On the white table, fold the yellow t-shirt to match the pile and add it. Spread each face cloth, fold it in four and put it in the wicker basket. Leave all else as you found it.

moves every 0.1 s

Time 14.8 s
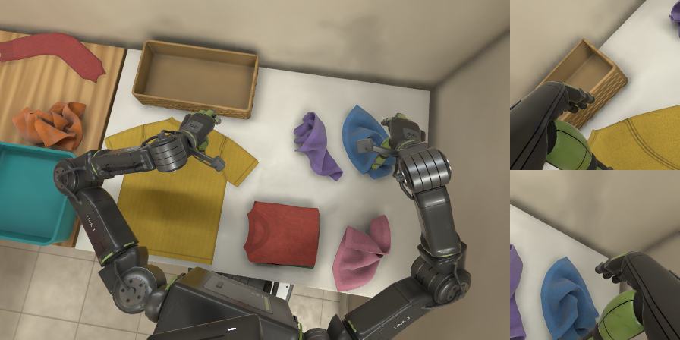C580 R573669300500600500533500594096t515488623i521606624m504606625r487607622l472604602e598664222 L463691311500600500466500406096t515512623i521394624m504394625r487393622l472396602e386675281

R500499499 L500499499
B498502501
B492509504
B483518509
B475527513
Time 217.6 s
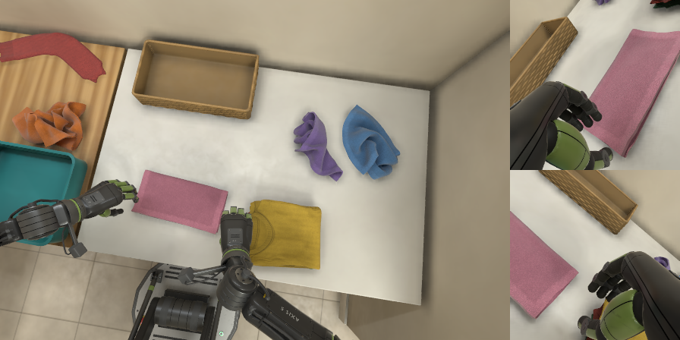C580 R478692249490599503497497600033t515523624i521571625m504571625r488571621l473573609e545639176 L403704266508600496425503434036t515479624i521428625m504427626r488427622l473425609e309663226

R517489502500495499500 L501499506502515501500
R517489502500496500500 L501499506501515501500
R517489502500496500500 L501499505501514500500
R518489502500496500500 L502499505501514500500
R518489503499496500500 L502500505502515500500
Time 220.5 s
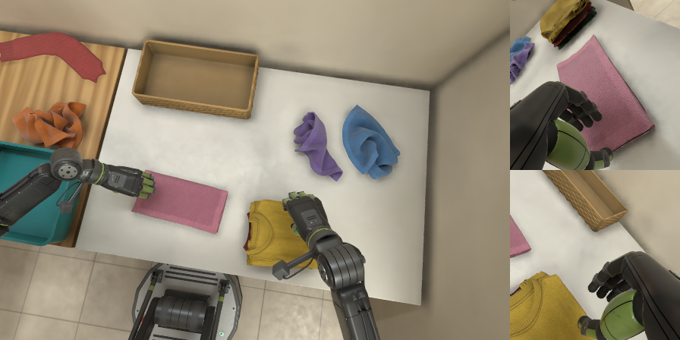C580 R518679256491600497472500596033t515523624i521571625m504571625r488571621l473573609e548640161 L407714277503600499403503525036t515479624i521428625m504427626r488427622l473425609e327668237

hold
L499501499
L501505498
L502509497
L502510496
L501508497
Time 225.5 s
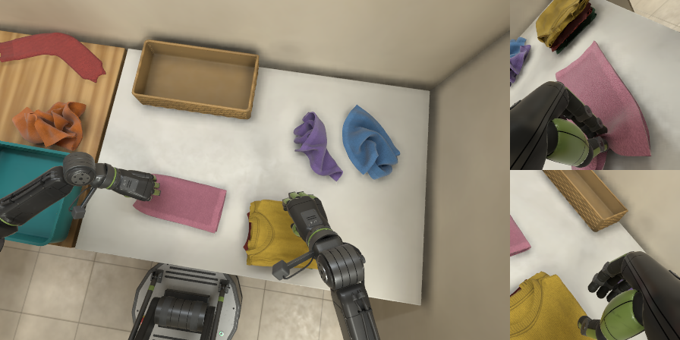C580 R518678256491600497472500596033t515523624i521571625m504571625r488571621l473573609e548640161 L416712274499600501403499526002t514467625i521450625m504449625r488453621l473451610e332668239

L511479497502500505500
L512479497502500505500
L513480496502500506500
L514482495503500506500
L515483495503500507500
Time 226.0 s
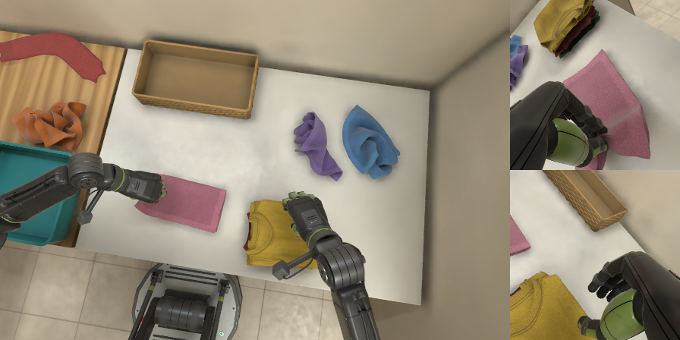C580 R518679256491600497472500596033t515523624i521571625m504571625r488571621l473573609e548640161 L423702272488599505404487526002t514467625i521450625m504449625r488453621l473451610e339661244

L516485495503500507500
L518486495503500508500e525483508
L520489494503500509500e530481508
L521492494504501509500
L521497493504501509500
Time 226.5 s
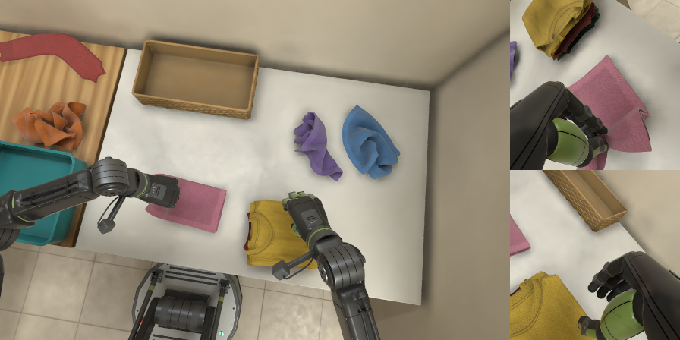C580 R518679256491600497472500596033t515523624i521571625m504571625r488571621l473573609e548639161 L432697270474596510407472525002t514467625i521451625m504449625r488453621l473451610e353652248

L522501493504500509500
L522505493504500509500
L521507494504501509500
L519510494504501508500
L517512494503500508500
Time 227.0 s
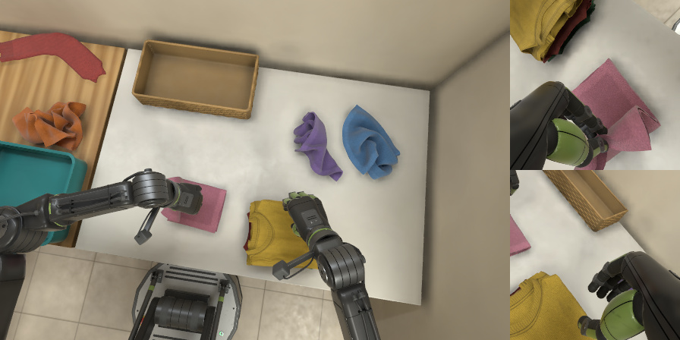C580 R518679256491600497472500596033t515523624i521571625m504571625r488571621l473573609e548639161 L444701267457589517414454523002t514467625i521451625m504449625r488453621l473451610e371649248

L515514495503500507500
L513516495503501506500
L512518496503501505500
L511519496502501505500t509446467i496528484m502517492
L509518497502500504500
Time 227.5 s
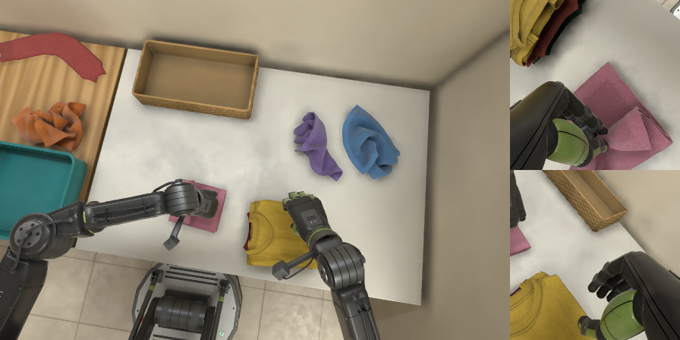C580 R518679256491600497472500596033t515523624i521571625m504571625r488571621l473573609e548639161 L451710265448583521420444522001t514468625i521452625m503450626r488453621l473451610e384652245

L507516497501500503500
L504512497501500502500t509444466m502517491
L503509498
L501505499501500501500
hold
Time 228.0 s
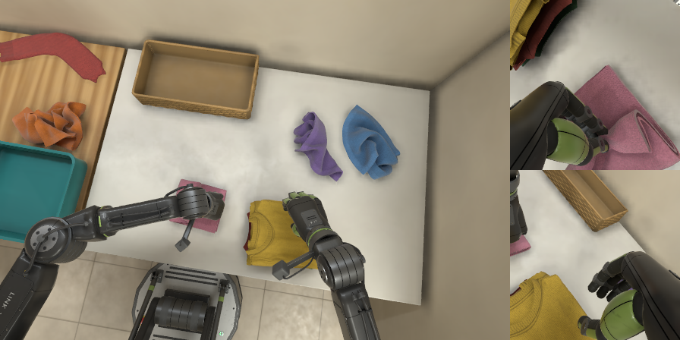C580 R518678256491600497472500596033t515523624i521571625m504571625r488571621l473573609e548639161 L453716265445581522422441521001t514468626i521452625m504451626r488453621l473451610e390655242

L499499499
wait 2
L502497498499500500500
L505496498
L507496497498499500500
L509496496498498500500
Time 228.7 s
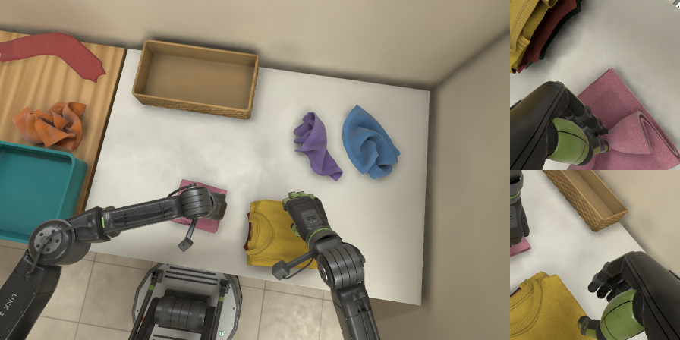C580 R518679256491600497472500596033t515523624i521571625m504571625r488571621l473573609e548639161 L455715264445581520422441521001t514468626i522452625m504451626r488453621l473451610e393655241

L509498496498498500500
L509499496498499500500
L508501497498499500500
L506501497498499499500
L503501498
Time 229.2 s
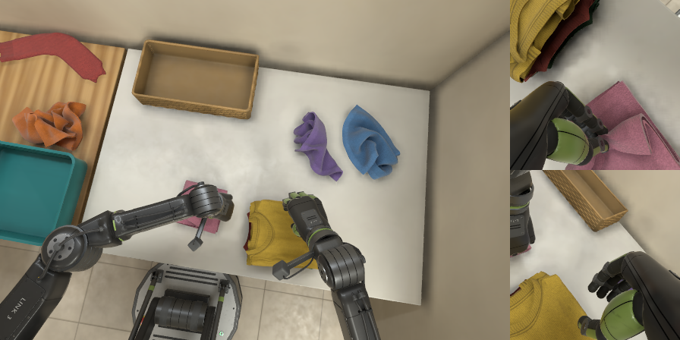C580 R518679256491600497472500596033t515523624i521571625m504571625r488571621l473573609e548639161 L460715263444581515421442521001t514468626i522452625m504451626r488453621l473451610e399655238

Lt509444465
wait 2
Lt509444466
L500498499500500499500t508449472i497523487m501513492r499497501l499497500
L500498499499500497500t504472489i499504497m500499497r499490501l498489501
L501498499499500496500t501500498i500485500m500485499r499478502l497480501
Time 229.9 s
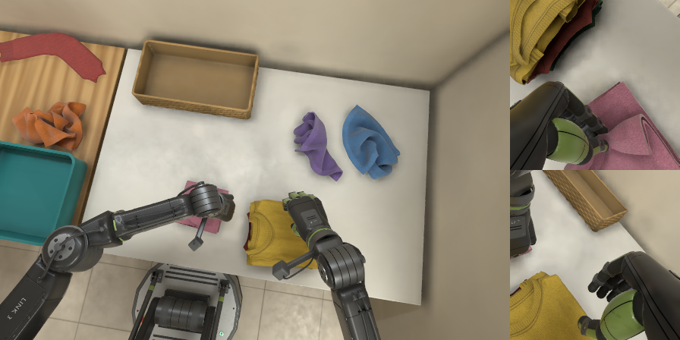C580 R518679256491600497472500596033t515523624i521571625m504571625r488571621l473573609e548639161 L461715263446583515420444522002t514467626i521451625m504450626r487451622l472450610e398656238

L501499499499500496500t501510499i500481501m501486500r500485500l501481500e496497502
Re500497500 L501499498499500496500t501513499i499483499m501484499r501491499e496499502
L500499498499500496500t501511500m500491500r501495499l502495499e495502502
L500499498499500496500t500503500i500497499m500496500
L501499499499500495500i500501500
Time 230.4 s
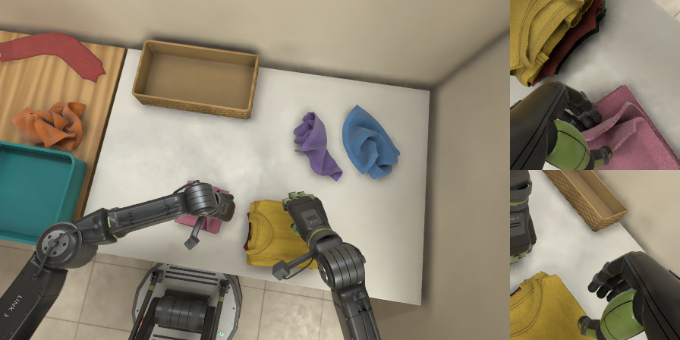C580 R518678256491600497472500596033t515523624i521571625m504571625r488571621l473573609e548639161 L462716262453587513416451523033t515477624i521429625m504429625r488431622l473428610e395656240

L503499498498500493500m500501500
L505499498497499490500t500499500
L506498497497500489500
L506498497497500488500
L506499497497500488500
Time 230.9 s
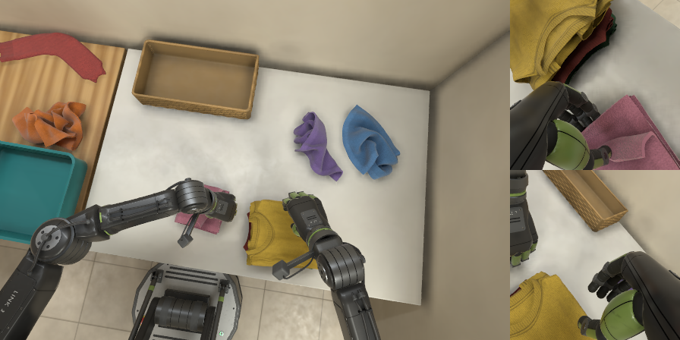C580 R518678256491600497472500596033t515523624i521571625m504571625r488571621l473573609e548639161 L466716261469595509409467525031t515476624i521430625m504430626r488430622l473428610e389659242

L506500497497500489500e490504503
L506499497497500489500e491499504
L506497498497500489500
L503492498497500491500
L501486499498500494500
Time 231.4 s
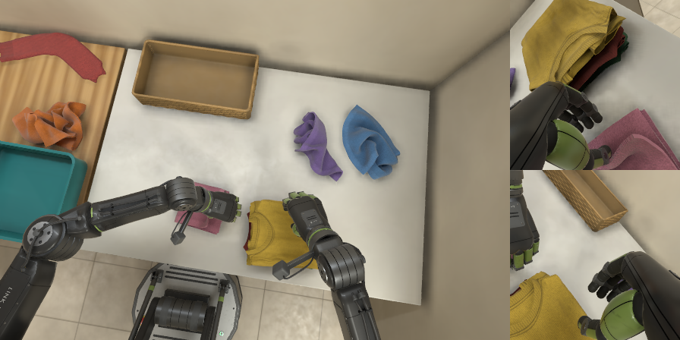C580 R518678256491600497472500596033t515523624i521571625m504571625r488571621l473573609e548639161 L470716260486599504404486526031t515476624i521430625m504430626r488430622l473428610e383661243

L499482499499500495500e494491504
L497481500499500496500e492486505
L488483503499500496500e484490506
L477485506499500497500
L471485507499500497500
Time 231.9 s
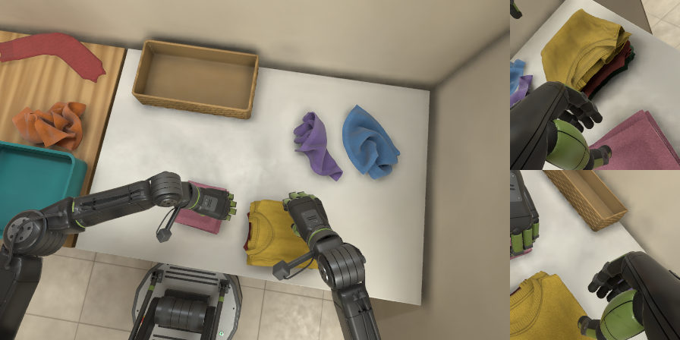C580 R518679256491600497472500596033t515523624i521571625m504571625r488571621l473573609e548639161 L468707261494600502404494526031t515476624i521430625m504430626r488430622l473428610e375657246

L471486507499500497500
L472486507499500497500
R499499499 L474487507499500497500
L483491504
hold
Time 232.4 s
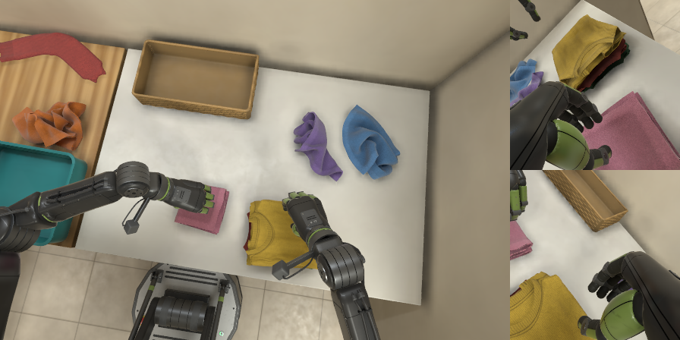C580 R518678256491600497472500596033t515523624i521571625m504571625r488571621l473573609e548639161 L453700265500600500403500526031t515476624i521430625m504430625r488430622l473428610e361657248

hold
hold
L493500501500499499500t500506500i500494500m500494500r500494500l500494500
L486502503499499498500
L481506504499499496500
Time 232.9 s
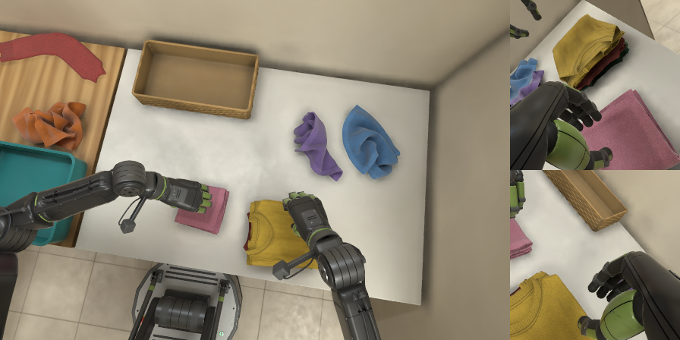C580 R518679256491600497472500596033t515523624i521571625m504571625r488571621l473573609e548639161 L451701266501600500403501525039t515480624i521426625m504426626r488426622l473424610e358658247

L480509504499499495500i500499500e479509497
L481511504499499495500
L484513503499500496500
L487516502499500496500
L489518502499500496500
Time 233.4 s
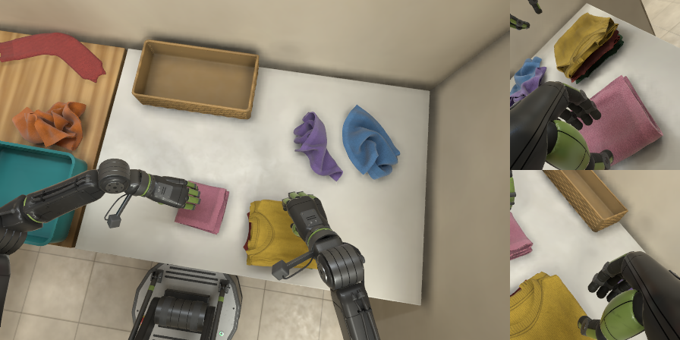C580 R518679256491600497472500596033t515523624i521571625m504571625r488571621l473573609e548639161 L443707268510600498403510524042t515482624i521425625m504424626r488424622l473422610e348664245

L491516501499500497500
L494513500499500498500
L497507500
L499502499500500499500
hold
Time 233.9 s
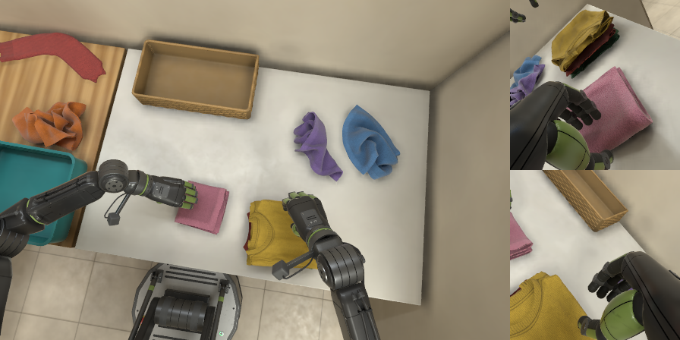C580 R518679256491600497472500596033t515523624i521571625m504571625r488571621l473573609e548639161 L440713269513599496404514524042t515482624i521425625m504424626r488424622l473422610e346669243

L499499499
hold
L500503502
L501507503
L502509503
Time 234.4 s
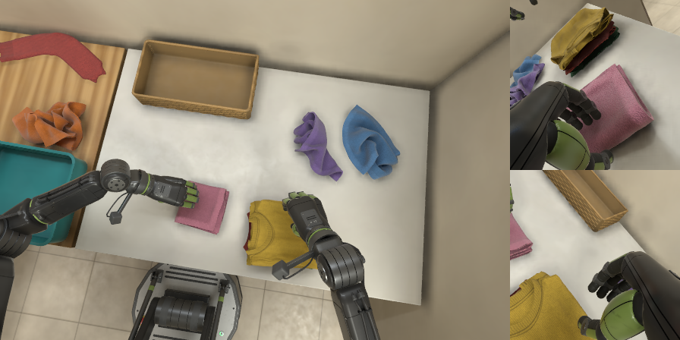C580 R518679256491600497472500596033t515523624i521571625m504571625r488571621l473573609e548639161 L441716270514599496404514524042t515482624i521425625m504424626r488424622l473422610e347670243

L501508504
L500506502
L499503500
L500502499
hold
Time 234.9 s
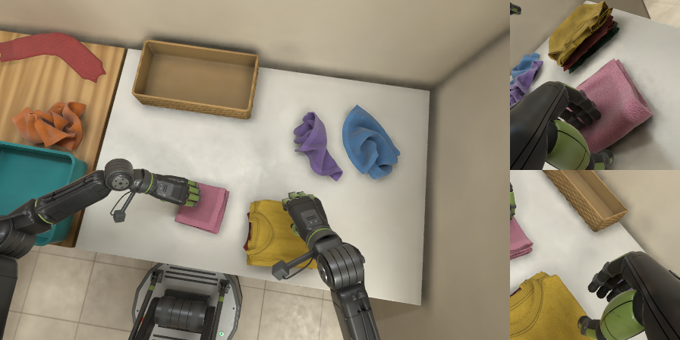C580 R518679256491600497472500596033t515523624i521571625m504571625r488571621l473573609e548639161 L442718271514599496404514524042t515482624i521425625m504425625r488424622l473422610e348672243

hold
L499501499
hold
L499501500m499500500
hold
L499501499i500499501
hold
Lr500500499
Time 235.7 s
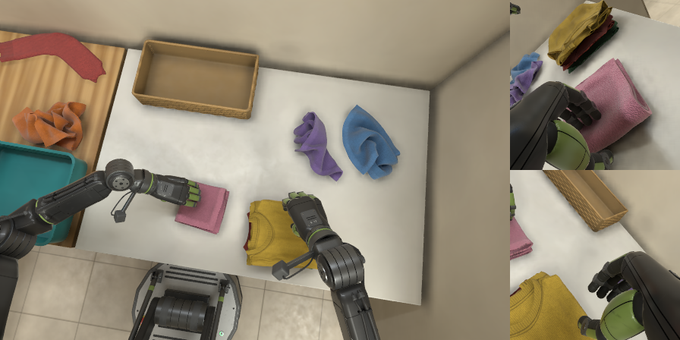C580 R518679256491600497472500596033t515523624i521571625m504571625r488571621l473573609e548639161 L442719271514599497404514524042t515482624i521425626m504425625r488424621l473422610e348672243

hold
Li501499500r500499500
Lt500495500i500507500m500505500r500504500l500503500
L500501499
L501501499t500495500i500507499m500505500r500505500l500503500
L501502499t500496500i500508499m500505500r500504500l500503500
Lt500496500m500505500r500504500l500504500
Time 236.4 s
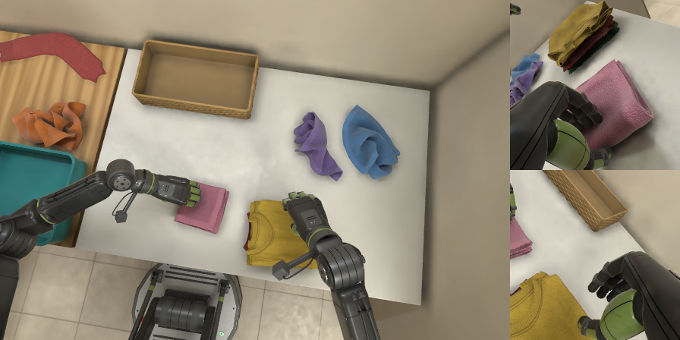C580 R518679256491600497472500596033t515523624i521571625m504571625r488571621l473573609e548639161 L443719270514599497404515524031t515476624i521432626m504430625r488430621l473426610e349672243

L500502499t500496500i500506500m500505500r500504500
L500502499t500496500i500506500m500505500r500504500l500504500
L500502499t500495500i500506500m500505500r500504500l500505500
L500503499t500494500i500507499m500505500r500504500l500505500
L500503499t501494500i500508499m500506500r500504500l500506500
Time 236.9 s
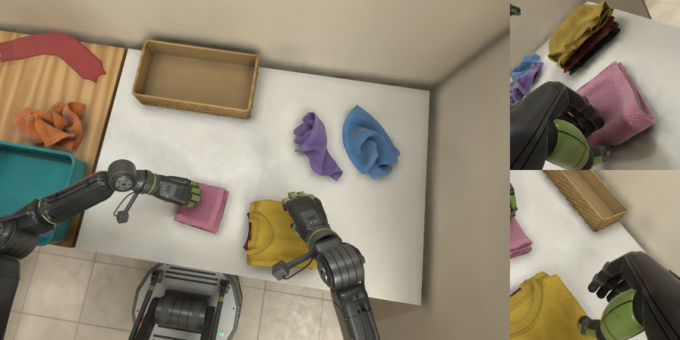C580 R518679256491600497472500596033t515523624i521571625m504571625r488571621l473573609e548639161 L444719270514599497404515524020t514472625i521438626m504436626r488435621l473433610e350672243

L500503499t501494500i500508499m500506500r500504500l500506500
L500503499t501494500m500506500r500504500l500506500
Lt501493499i500506499m500506499r500504500l500506500
L499503499t501492499i500502499m500506499r500504500l500506500
L499503499t501495499i500503499m500502499r500508500l500507500
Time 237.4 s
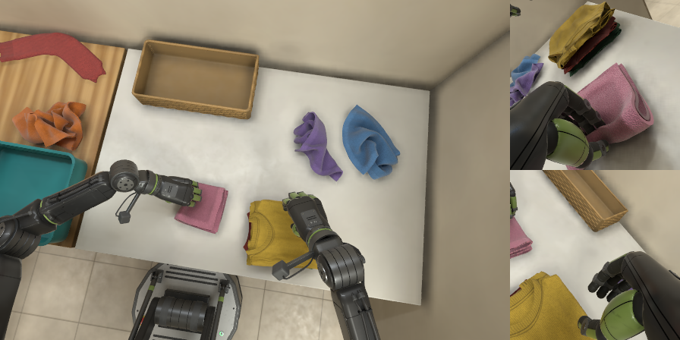C580 R518679256491600497472500596033t515523624i521571625m504571625r488571621l473573609e548639161 L445719270514599497404515524011t515468625i521443626m504442626r488441621l473442610e351672243

L500503499t503477492i499513495m500506497r500508500
L500503498t505460480i498522490m501511494
Lt508451469i498528486m501514493
Li497527486
L498502499
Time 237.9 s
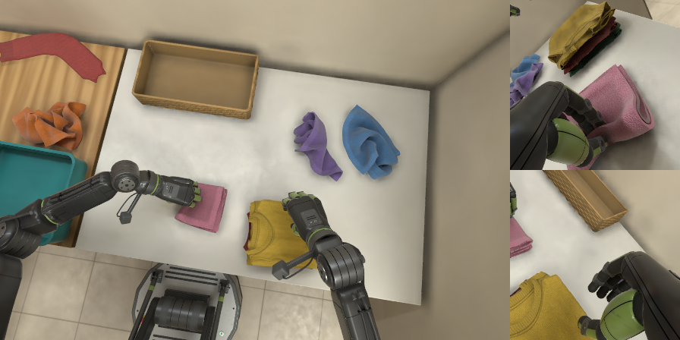C580 R518679256491600497472500596033t515523624i521571625m504571625r488571621l473573609e548639161 L445719270514599497404515524004t515463624i522445625m504444624r487448622l473447610e351672243

Lt507454470i497528486m501514494r500503500l500501500
hold
Lt508454470i497529485m501515493l500502500
Lt508453470m500515493r500503499
hold
hold
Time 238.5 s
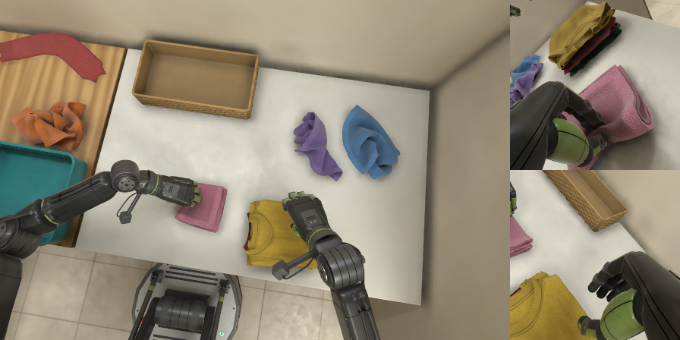C580 R518679256491600497472500596033t515523624i521571625m504571625r488571621l473573609e548639161 L445719270514599497404515524004t516463624i522445626m506444625r487450622l473450610e351672243

Lr501502499
hold
L498499499
L498494499500500502500
L499488500
L499482500
L499476501501500501500
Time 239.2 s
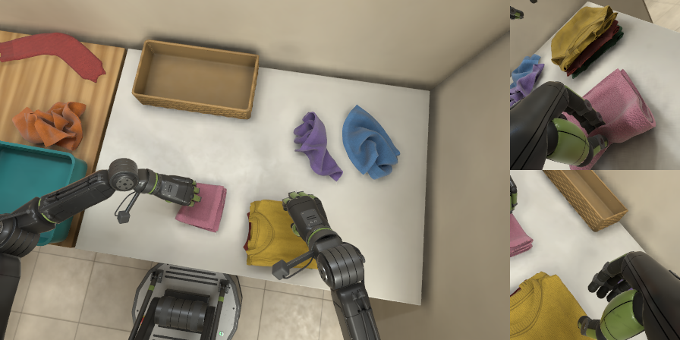C580 R518679256491600497472500596033t515523624i521571625m504571625r488571621l473573609e548639161 L445714270513599496404513524003t516463624i522445626m506444625r487450622l473450610e351670244

L498472502501500502500
L498470503501500502500
L498470503501499502500
L495469505e500480505
L492469508501499501500
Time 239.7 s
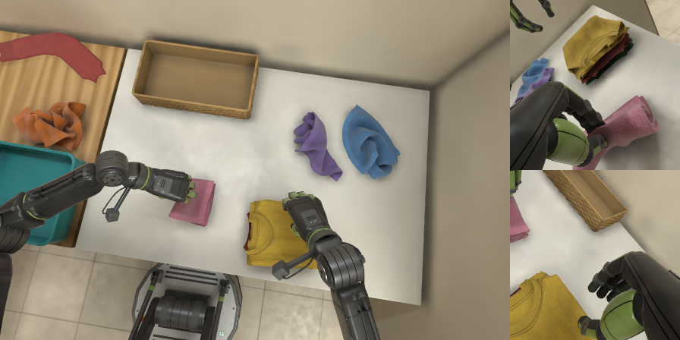C580 R518679256491600497472500596033t515523624i521571625m504571625r488571621l473573609e548639161 L444699272509600498403510524003t516463624i522445626m506444625r487450622l473450610e351661246

L489470510501499501500
L488471511501499501500
L487472513501499501500
L487474514502498501500
L487476514
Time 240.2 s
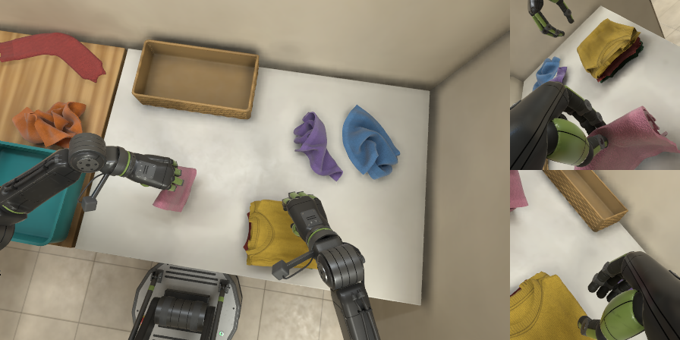C580 R518679256491600497472500596033t515523624i521571625m504571625r488571621l473573609e548639161 L438684279508600501403507522003t516463624i522445626m506444625r487450622l473450610e349652247

L487478515502499501500
L488480517502498501500
L489482518
L489482520501498500500
L489484522501498501500e508485501
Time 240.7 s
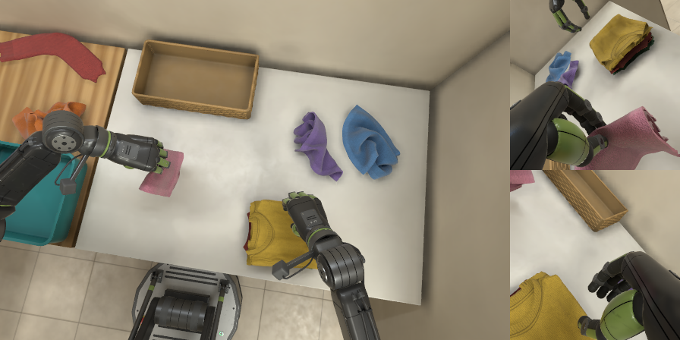C580 R518679256491600497472500596033t515523624i521571625m504571625r488571621l473573609e548639161 L432674289507600503402506519003t516463624i522445626m506444625r487450622l473450610e351647248

L489485524502498501500
L489487524
L491489521502499500500
L492491518502498500500
L493494513
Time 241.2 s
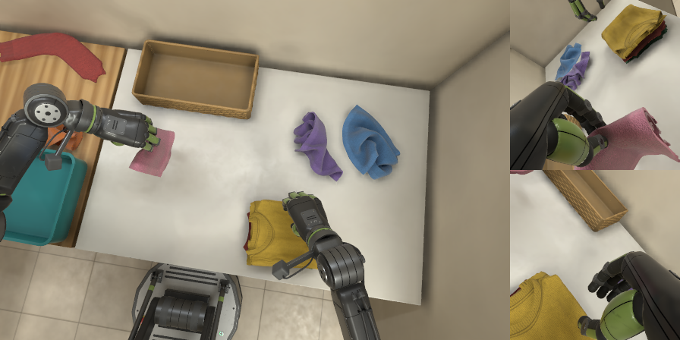C580 R518679256491600497472500596033t515523624i521571625m504571625r488571621l473573609e548638161 L428668301506600506402505516003t515463624i522445626m506444625r487450622l473450610e356640249

L495496509
L497497505
hold
hold
L499499498
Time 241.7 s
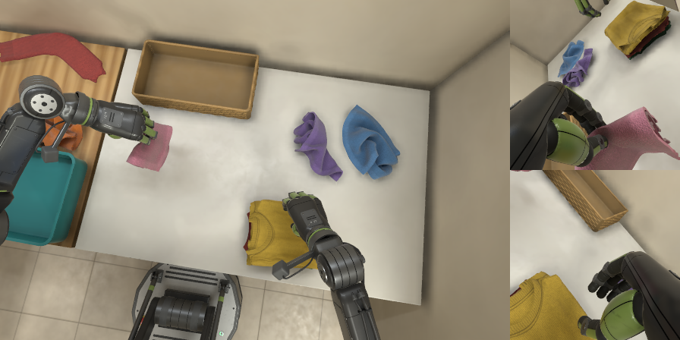C580 R518679256491600497472500596033t515523624i521571625m504571625r488571621l473573609e548638161 L426667304506600506401505516003t515463624i522445626m506444625r487450622l473450610e359639249

hold
hold
hold
L498499499500499500500
L497499499 B501500499
